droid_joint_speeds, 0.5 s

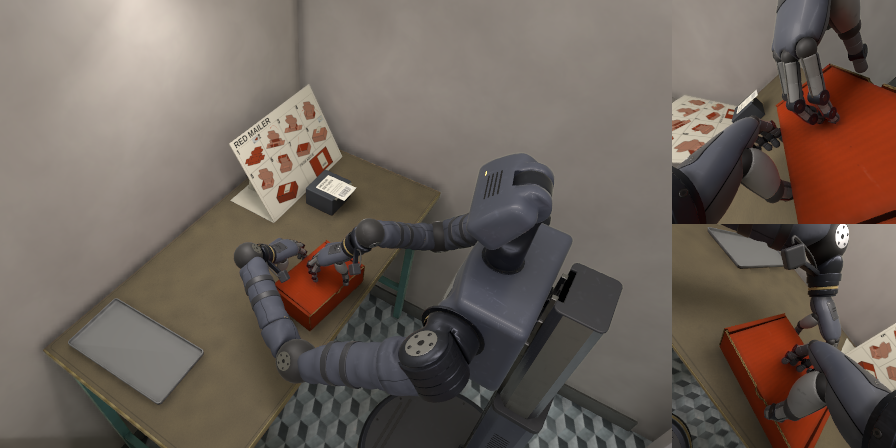R joints 34 15 -50 120 19 -100 38, 449 -10 911, -6 -3 -100, 93 36 -6, 73, tips 15 7 126, 21 91 126, 4 98 124, -12 92 121, -27 90 109. L joints 53 13 -47 62 87 -75 -67, 581 -5 874, -2 -21 -98, 9 97 -21, 63, tips 15 -8 124, 21 -86 125, 4 -85 125, -12 -86 122, -28 -88 109. Torso joints 704. Base. Camera -11 686 2019, 37 -58 -73, -83 -56 2

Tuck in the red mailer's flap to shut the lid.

[0.01, 0.00, 0.00, 0.01, -0.01, 0.00, 0.01, 0.50, 0.000, 0.024, -0.002, 0.000, -0.017, 0.000, -0.001, -0.013, 0.000, 0.000, -0.005, 0.000, 0.000, -0.002, 0.002, 0.00, 0.00, 0.00, 0.01, 0.00, 0.00, 0.00, 0.34, 0.000, 0.000, 0.000, 0.000, 0.000, 0.000, 0.000, 0.000, 0.000, 0.000, 0.000, 0.000, 0.000, 0.000, 0.000, 0.000, 0.000, 0.000, 0.000]
